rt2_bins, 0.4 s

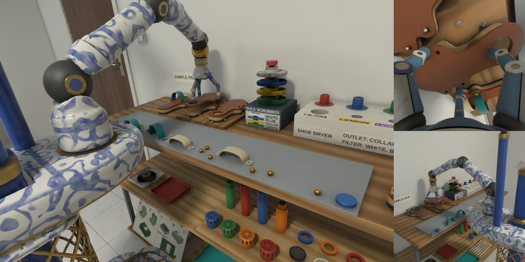R 642 65 77, -1 1 -100, -50 86 1, 117, tips 0 -68 147, 57 32 146, -58 33 147. Base. Camera -159 -640 370, 66 64 -40, 66 -74 -10

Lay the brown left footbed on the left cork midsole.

0 128 129 126 127 126 128 71 128 128 128 128 128 128 128 128 128 128 128 128
